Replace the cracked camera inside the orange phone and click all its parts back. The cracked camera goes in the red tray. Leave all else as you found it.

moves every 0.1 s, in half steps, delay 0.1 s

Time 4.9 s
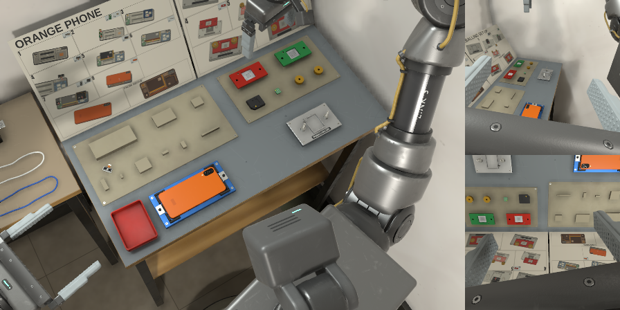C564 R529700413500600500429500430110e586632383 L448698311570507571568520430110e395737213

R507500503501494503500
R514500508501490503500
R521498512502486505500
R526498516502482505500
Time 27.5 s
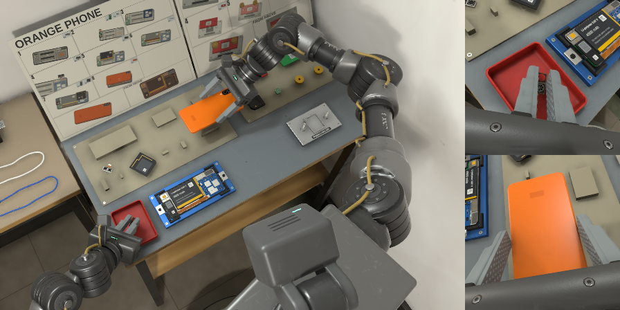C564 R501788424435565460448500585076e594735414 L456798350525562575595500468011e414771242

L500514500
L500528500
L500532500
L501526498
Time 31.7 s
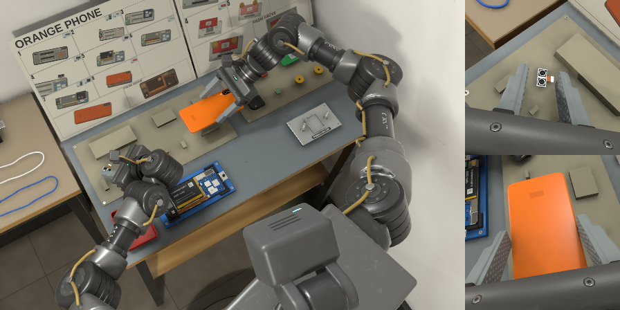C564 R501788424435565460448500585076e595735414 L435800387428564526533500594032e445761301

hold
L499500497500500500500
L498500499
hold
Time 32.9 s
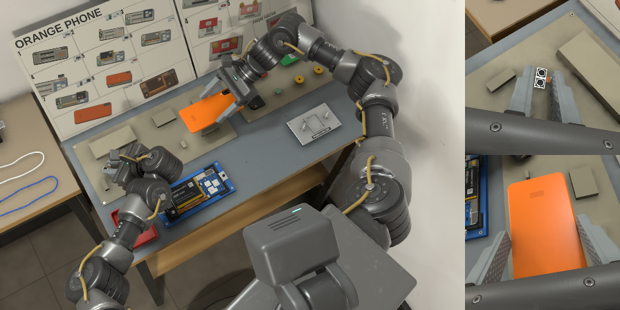C564 R501788424435565460448500585076e594735414 L434805387427564524532500595019e446762301

L500504500
hold
hold
L500500500500498500481
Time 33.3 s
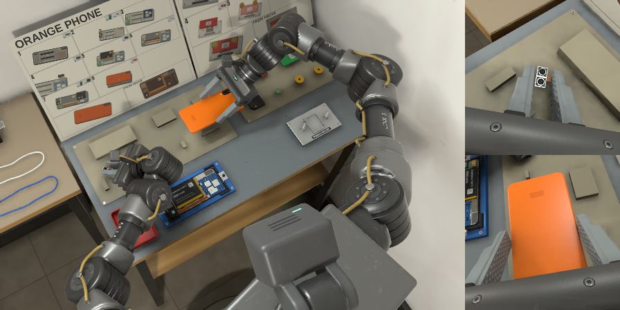C564 R501788424435565460448500585076e594735414 L434805387428564525532500595019e447762301

hold
hold
hold
hold
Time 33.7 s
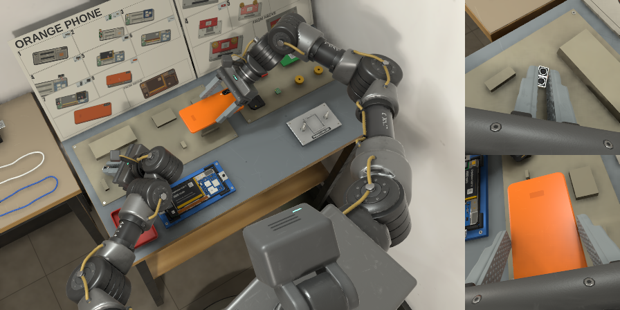C564 R501788424435565460448500585076e594735414 L434805387427564524531500595011e447762302

hold
L504478500500508500500
L511458501500516500500
L522456499500526500500
L534470498500534500500
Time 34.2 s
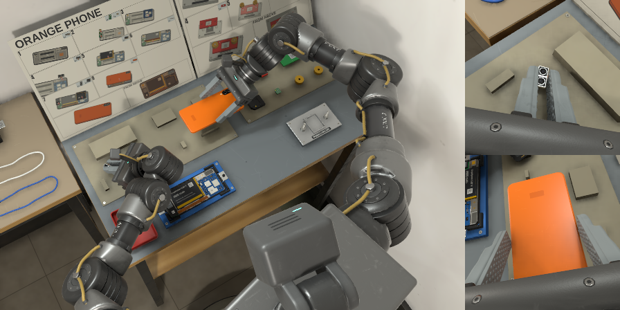C564 R501788424435565460448500585076e594735414 L436800387429564529538500593011e443762299

L542484499500538500500
L546490501500540500500
L543496502500540500500
L541498501500540500500
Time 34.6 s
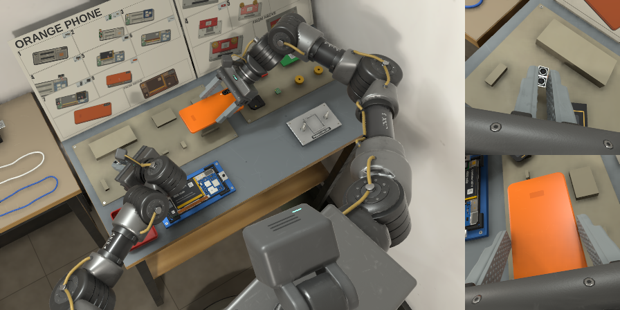C564 R501788424435565460448500585076e594735414 L444797387439564547561500579011e438765293

L539502500500540500500
L538502500500540500500
L538502500500540500500e496528465
L538502500500538500500e503532464
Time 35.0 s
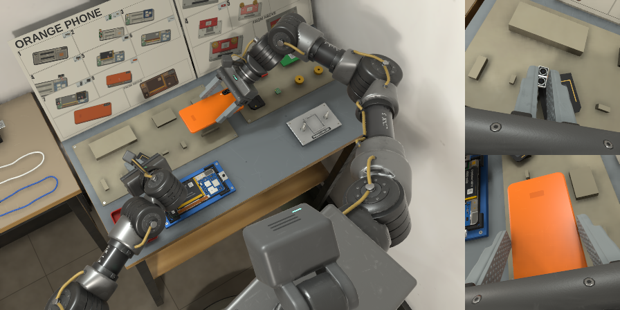C564 R501788424435565460448500585076e594735414 L452797387455564562581500559011e436769287

L538502500502538501500e508534464
L535500501502538501500e511532466
L535502501500540500500e517534468
L535502501500540500500
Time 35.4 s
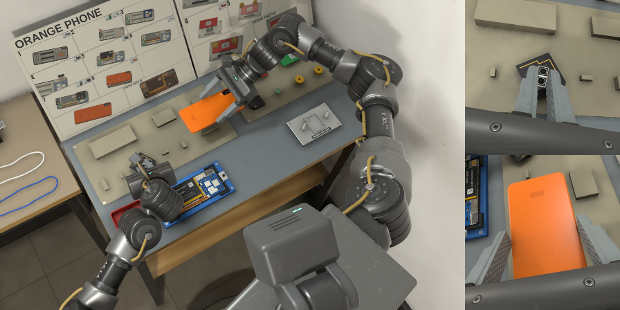C564 R501788424435565460448500585076e594735414 L460797387473564572594501535011e438776280

L538502500501540498500
L535502501501540498500
L535502501500540500500
L536502499500540500500
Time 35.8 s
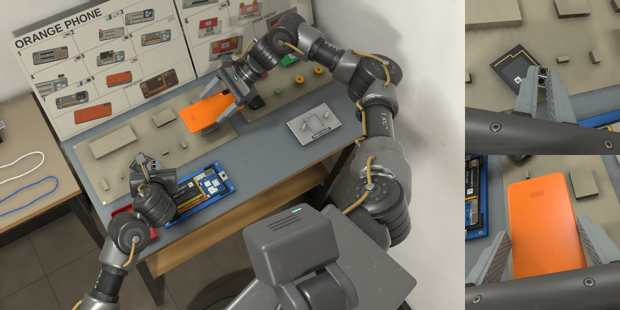C564 R501788424435565460448500585076e594735414 L467798388494564577600500508011e441780277

L536502499498538499500e504498506
L536502499498538499500e501492512
L536502499500540500500e493486515
L536502499500540500500e487482518
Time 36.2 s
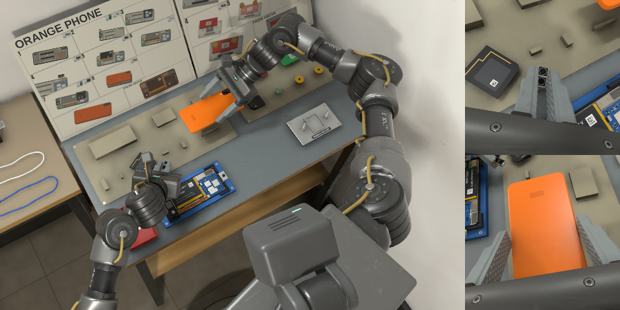C564 R501788424435565460448500585076e594735414 L474798387515564575598500481011e441778279

L536500499500540500500
L538500498498540499500
L538500498498540499500
L541502497500540500500
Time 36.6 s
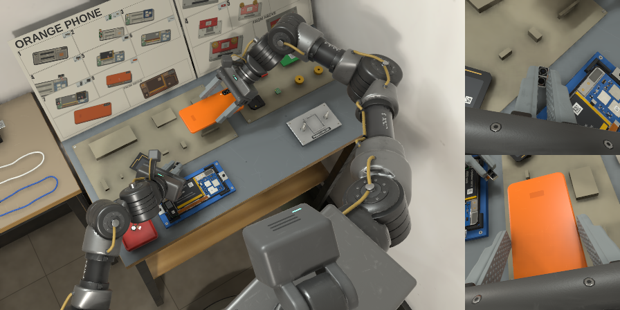C564 R501788424435565460448500585076e595735414 L482798387535564568589500454011e439773284

L541502497500540500500
L543502498500540500500
L545502498500540500500
L547502497500538500500
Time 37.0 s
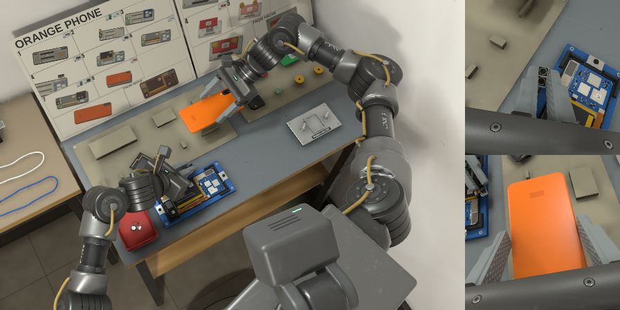C564 R501788424435565460448500585076e595735414 L491799387553564556573500431011e439767291

L550502496500536500500
L548502496500534500500
L532500497500522500500
hold
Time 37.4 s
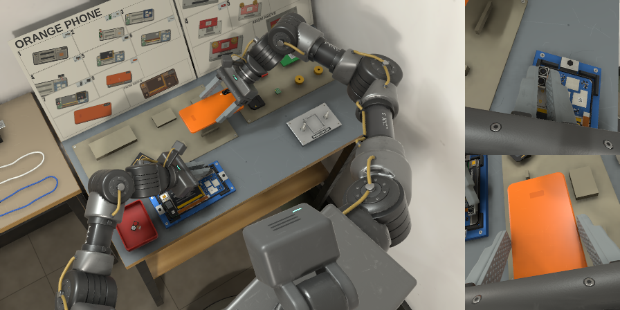C564 R501788424435565460448500585076e595735414 L500799386565564541554501416011e442761299

hold
hold
hold
L500508500498496499500
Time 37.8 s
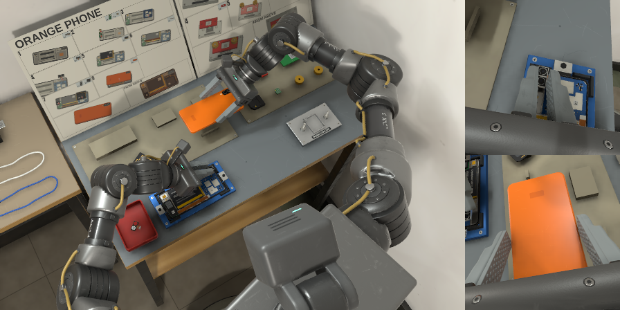C564 R501788424435565460448500585076e594735414 L501799386565564540552501415011e442761299

L500516500498494499500
L499518497e509518489
L499514497
L500510500
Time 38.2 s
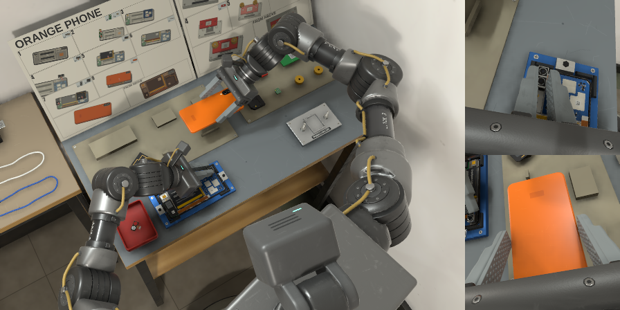C564 R501788424435565460448500585076e594735414 L501802386564564542555500416011e443764298

L499508502
L500504500
hold
hold
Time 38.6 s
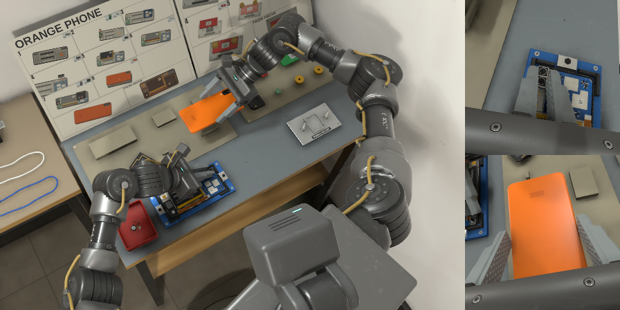C564 R501788424435565460448500585076e594735414 L501803386564564542555500416011e443764298

L500502500500498500510
L500502500500498500507
hold
hold
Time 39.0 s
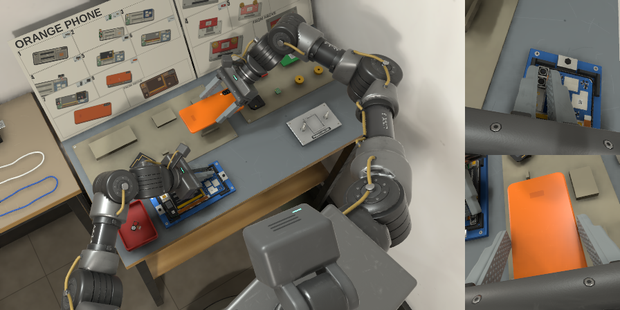C564 R501788424435565460448500585076e594735414 L501803386564564543555500417018e443764297

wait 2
L501496498
L501488498
L499484506
L498488519
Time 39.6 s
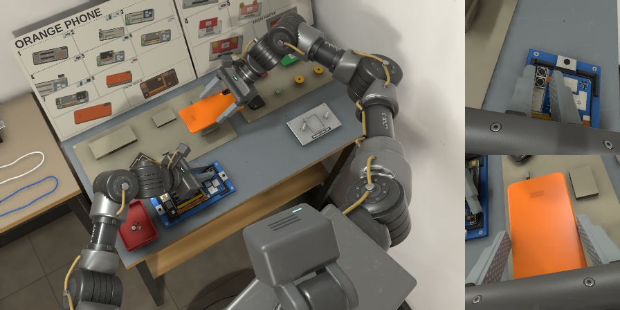C564 R501788424435565460448500585076e594735414 L501802386564564542555500417018e443764298

L498498523
L500504515
L500510504
L498510499
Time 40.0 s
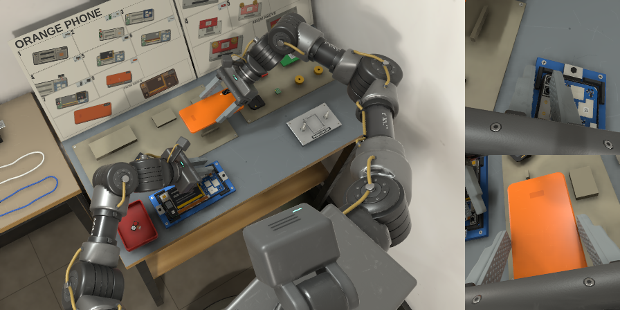C564 R501788424435565460448500585076e594735414 L501802389564564542555500417018e444761301

L499510497
L499512497
L499514497
hold
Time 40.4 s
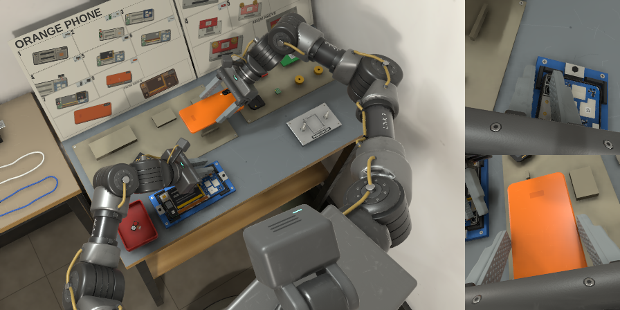C564 R501788424435565460448500585076e594735414 L501802389564563543555500417018e444762300

L498512499
hold
hold
L492488498498498504500
L478468499498492504540
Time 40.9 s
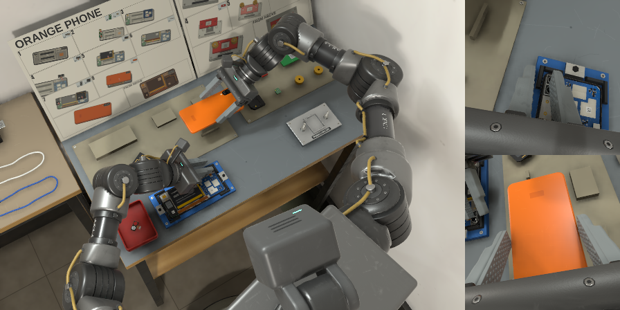C564 R501788424435565460448500585076e594735414 L501802389565563543555500417018e444762300

L443462505499482502540
L411478503499472502540
L392494501498464504532
L394502502497460501500
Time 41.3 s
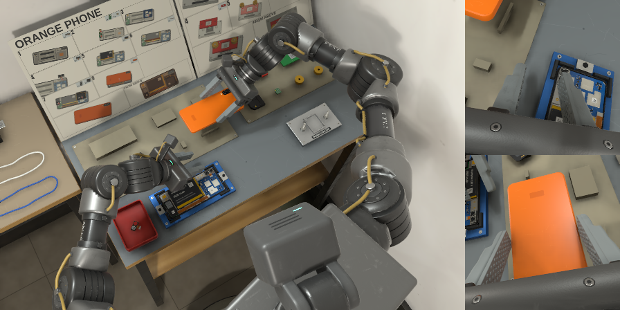C564 R501788424435565460448500585076e595735414 L488797390557565551567500426053e436762294

L393506504497460501500e471518458
L395508505497462501500e475516462
L403506504499470502500
L420506501499478502500
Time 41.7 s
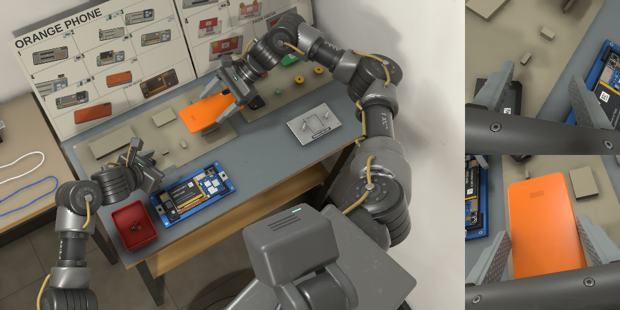C564 R501788424435565460448500585076e595735414 L466798391541567563584499446063e430765287

L452504500
L482502501500496500500
hold
hold
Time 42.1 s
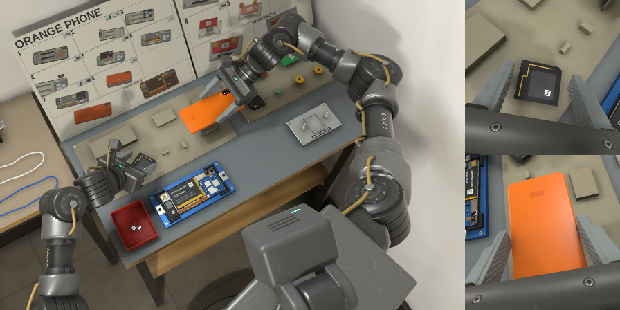C564 R501788424435565460448500585076e595735414 L457799391536567565588500452063e428764285

hold
hold
L501506498
L501512498
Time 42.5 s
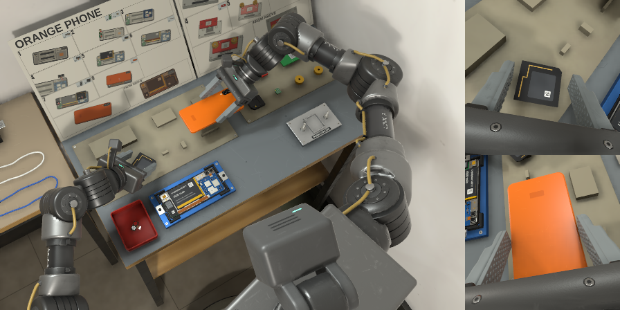C564 R501788424435565460448500585076e595735414 L458799391536567565588500452063e428764285

L501518498
L500518500
L500516500
L500510500
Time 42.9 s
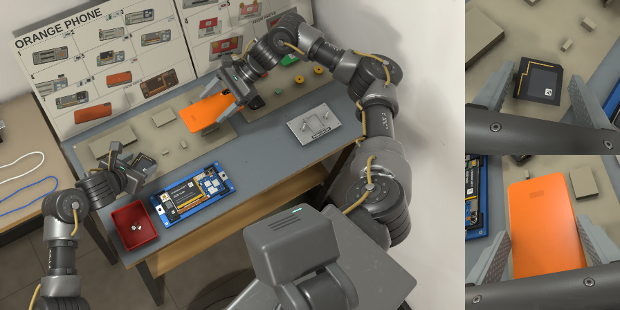C564 R501788424435565460448500585076e595735414 L458802391536567565588500452063e429766285

hold
L500502500
L500502500500500500460
L500502500500500500460
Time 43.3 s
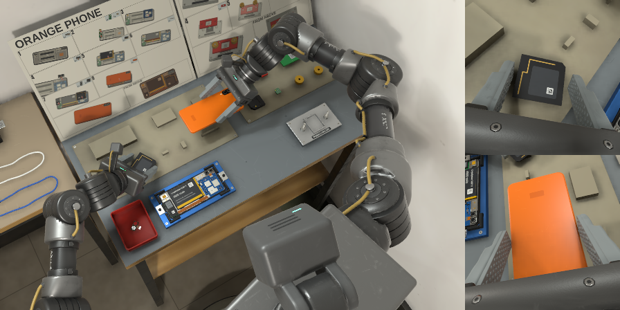C564 R501788424435565460448500585076e595735414 L458804391536567565588500452063e429766285

L500500500500500500460
L499498497500500500490
L499498497500500500490
L500500500500500500490
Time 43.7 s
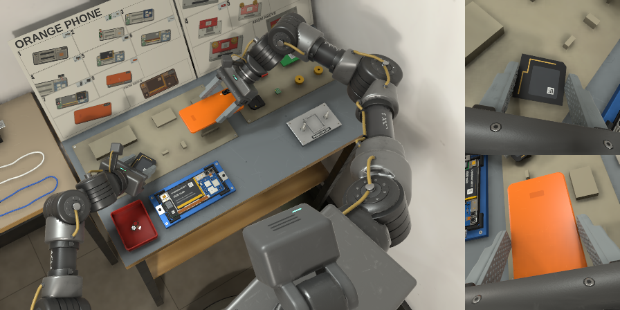C564 R501788424435565460448500585076e595735414 L458804391536567565588500452054e429766284

hold
hold
hold
hold
hold
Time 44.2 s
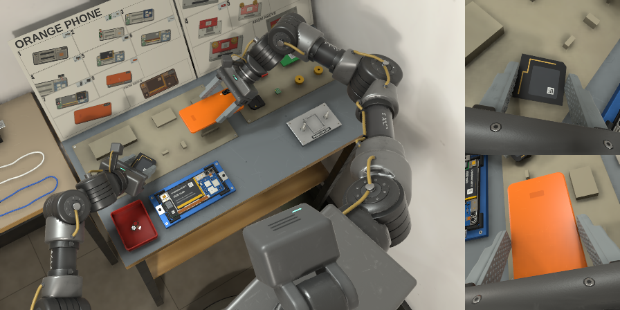C564 R501788424435565460448500585076e595735414 L458804391536567565588500452054e429766285

L505480498502502501500
L516462494500506500500
L546462486500516500500
L576476478500524500500
L594492473500530500500e522506514
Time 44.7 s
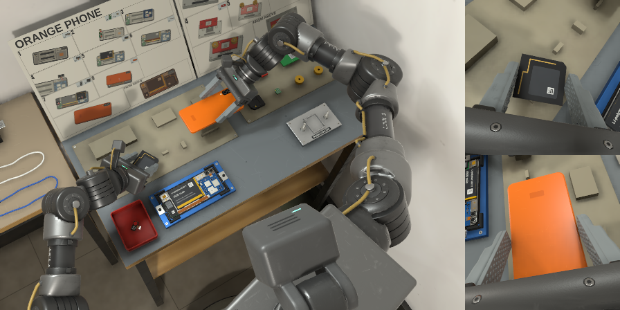C564 R501788424435565460448500585076e595735414 L464798389540567563584500446054e429764286

L595502471500534500500e527506519
L595508471500536500500e528504521
L592508472500534500500
L595506471498532499500
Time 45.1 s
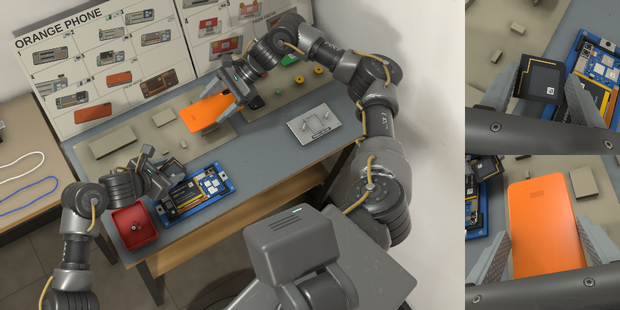C564 R501788424435565460448500585076e594735414 L483798383553567552570501428054e435765290

L593506470498532499500
L581504476500526500500
L564504481500518500500
L536504488
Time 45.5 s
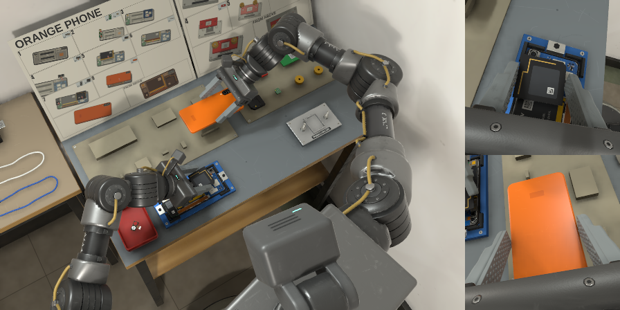C564 R501788424435565460448500585076e594735414 L501799378562567540554500416054e440766294

L513500495
hold
hold
hold
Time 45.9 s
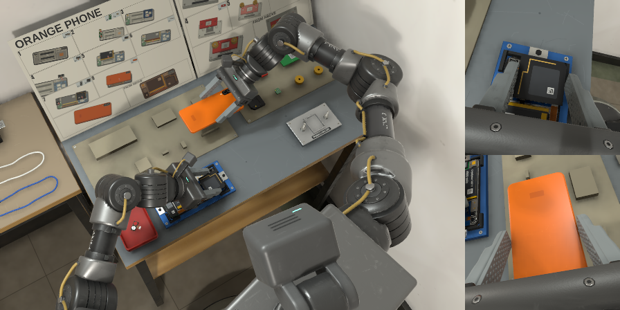C564 R501788424435565460448500585076e594735414 L504800377563567539552500415054e441766294

L498508499
L498516499500502500500
L498518499
L500512500
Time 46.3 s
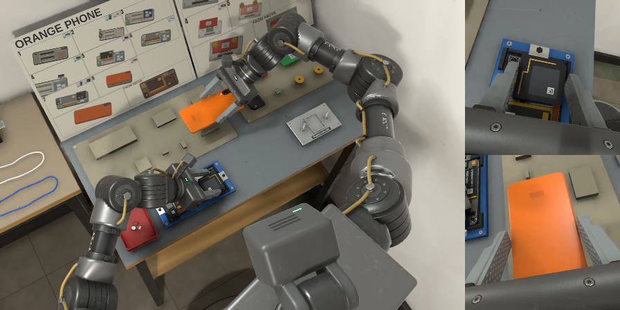C564 R501788424435565460448500585076e594735414 L504802377564567538552500414054e441766294

L501510498
L501508498
hold
hold
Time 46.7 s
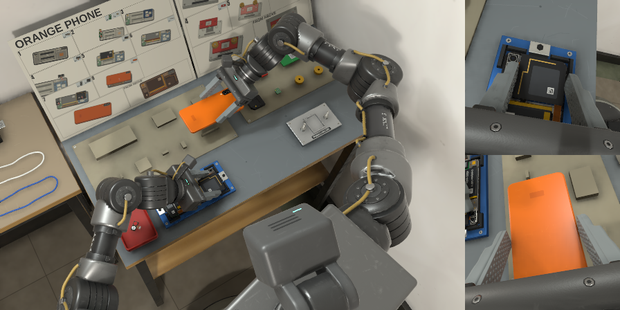C564 R501788424435565460448500585076e594735414 L504803377564567539552500414054e441767293

L498504499500500500510
L498504499500500500506
hold
hold
L500500500
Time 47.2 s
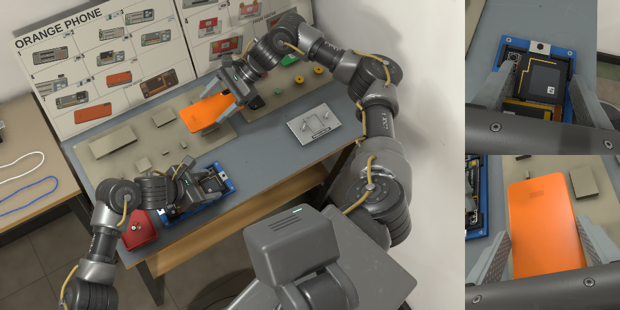C564 R501788424435565460448500585076e594735414 L503803377564566539552500414060e441767293

L500492500
L502482501
L504482502
L507492503e510500507
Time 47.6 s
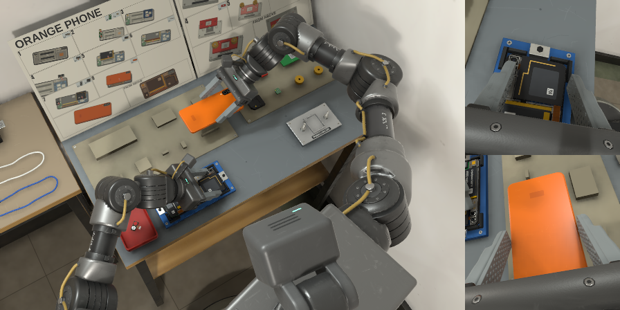C564 R501788424435565460448500585076e594735414 L504801377564567539552500414060e441766294

L505498502
hold
hold
L500500500500500500472
hold
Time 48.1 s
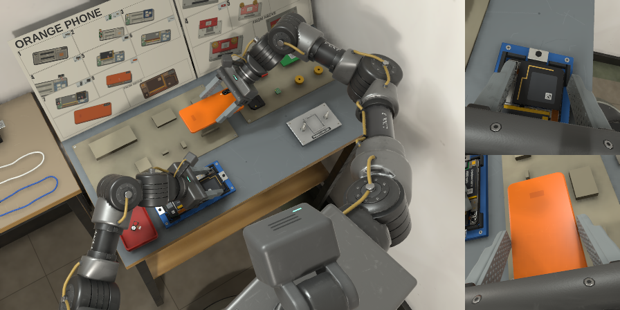C564 R501788424435565460448500585076e594735414 L505801378564567538552500414060e442766295

hold
hold
hold
hold
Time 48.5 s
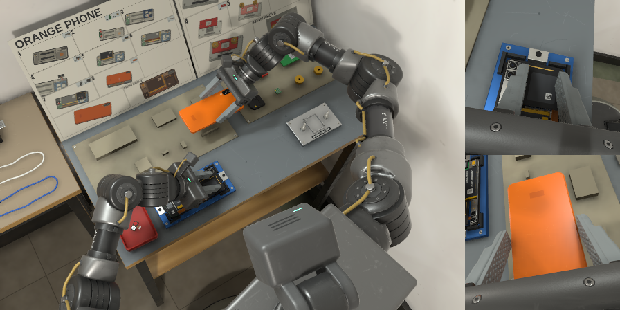C564 R501788424435565460448500585076e594735414 L505801378564567538551500414032e442766295

hold
L498504499
L498510499
L501514498
L501514498
L501512498
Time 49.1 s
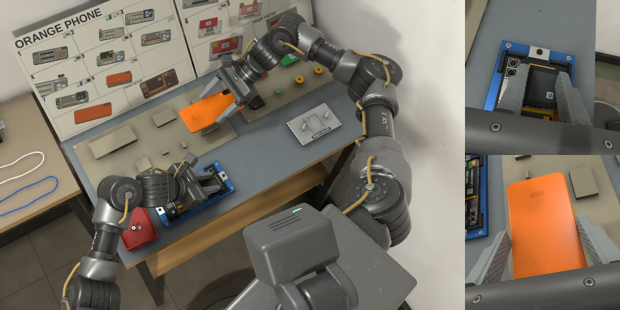C564 R501788424435565460448500585076e594735414 L505802378564566539552500414032e442767294

L499516497
hold
L498516499
hold
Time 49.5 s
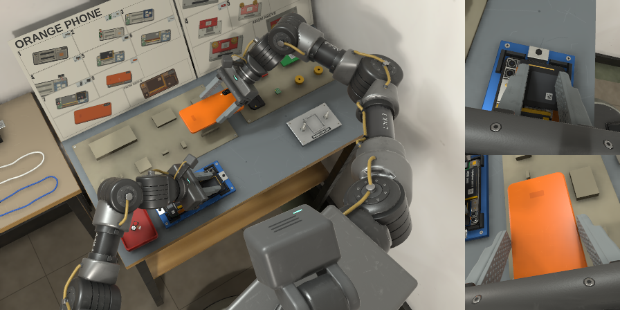C564 R501788424435565460448500585076e594735414 L505802378565566539551500414032e442767294

hold
L498488499497498503500
R497500497 L496458498498496504500e481480507
R494502471 L493420497499490502500e462464507
R488504440 L482404485500484500540e443454500
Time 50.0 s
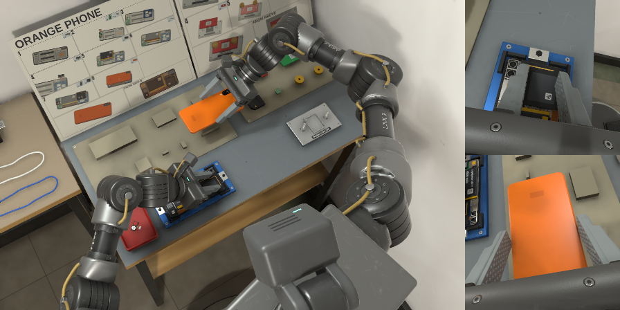C564 R500788424435565460448500585076e595736413 L504797378563567540553500415032e439764295

R483506411 L460412466501480498540e431462477
R480506399 L436438449501480498540e419470452
R478510393 L418468438501478498540e421490428
R478510395 L411490435501476498540e431508411
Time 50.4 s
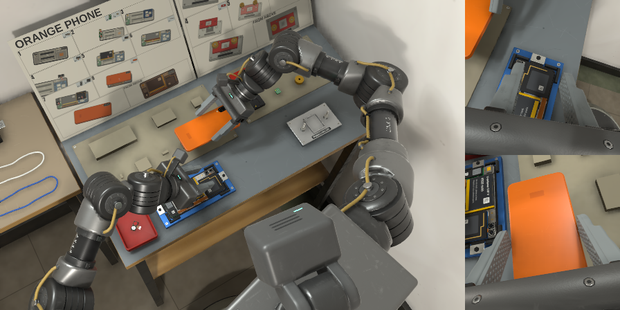C564 R497790406435565460448500585076e600741410 L495782370557566549565500424056e424758287

R478510393 L410502432501476498540
R478508393 L411502431501476498533
R479514396 L411502431501478498500
R481520401 L412502433501480498500
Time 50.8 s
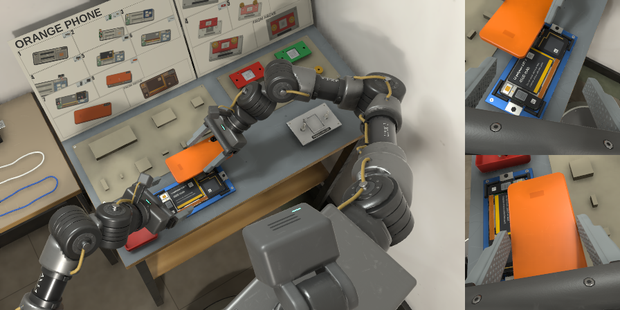C564 R492792385435565460448500585076e599748407 L477781357548565559577500436110e412760266

R485532423 L423504443501484498500
R491540452 L439502455501490498500
R497530479 L466502473500494500500
R499514493
